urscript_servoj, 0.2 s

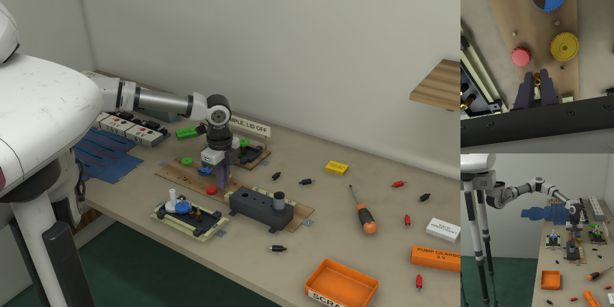R joints -42 98 106 99 84 73 43, 755 -49 39, -1 -1 -100, 99 -14 -1, 11. Torso joints 643. Camera -229 -677 892, 72 44 -55, 49 -87 -6
servoj([-0.7351, 1.7092, 1.8471, 1.7246, 1.4619, 1.2784, 0.7584])
rq_move(229)
set_torso([0.643])

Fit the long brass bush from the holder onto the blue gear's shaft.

servoj([-0.8300, 1.7646, 1.8109, 1.8659, 1.4383, 1.2880, 0.7182])
rq_move(236)
